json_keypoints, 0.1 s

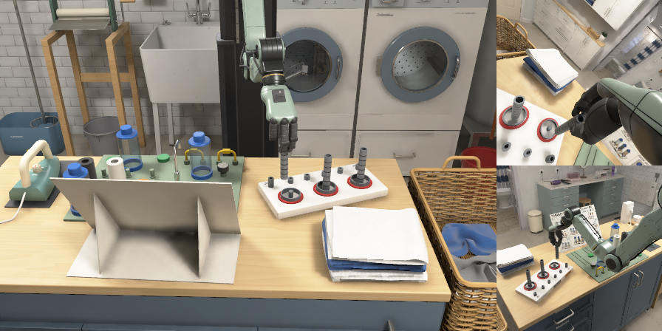R 702 58 1063, -1 -1 -100, 99 10 -1, 12, tips 20 39 148, 31 70 149, 8 70 149, -13 52 67. Camera 1926 -94 1725, -86 3 -51, 5 100 -2
{"arm": {"points": [702.9, 59.3, 1183.2, 686.0, 55.9, 1063.3, 718.2, 59.3, 1063.1], "thumb": [19.9, 38.7, 148.1], "index": [31.0, 69.9, 149.4], "middle": [7.9, 70.3, 149.4], "ring": [-13.5, 52.1, 67.5]}}

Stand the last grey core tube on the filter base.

{"arm": {"points": [708.6, 78.6, 1159.4, 698.8, 75.9, 1039.4, 718.8, 78.5, 1039.4], "thumb": [20.9, 52.1, 144.1], "index": [29.6, 63.4, 147.1], "middle": [7.7, 64.3, 147.1], "ring": [-13.4, 51.4, 67.5]}}
